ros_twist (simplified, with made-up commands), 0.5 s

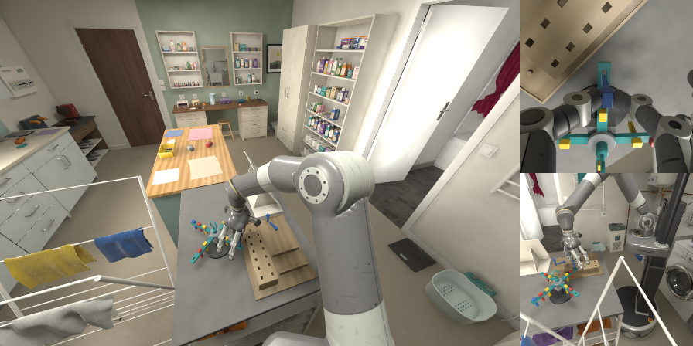R 481 334 1046, -5 5 -100, -94 34 6, 7, tips 0 -16 174, 30 95 176, 0 14 177, -30 95 176. Base. Camera 27 170 1738, 80 12 -58, 14 -99 0

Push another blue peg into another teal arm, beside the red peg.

twist: {linear: {x: -0.002, y: -0.001, z: -0.024}, angular: {x: 0.00, y: 0.00, z: 0.00}}
gripper: {position: 0.000}
thumb: {thumb_x: 0.000, thumb_y: 0.000, thumb_z: 0.000}
index: {index_x: 0.000, index_y: 0.000, index_z: 0.000}
middle: {middle_x: 0.000, middle_y: 0.000, middle_z: 0.000}
ring: {ring_x: 0.000, ring_y: 0.000, ring_z: 0.000}
cmd_vel: {linear: {x: 0.000, y: 0.000}, angular: {z: 0.000}}
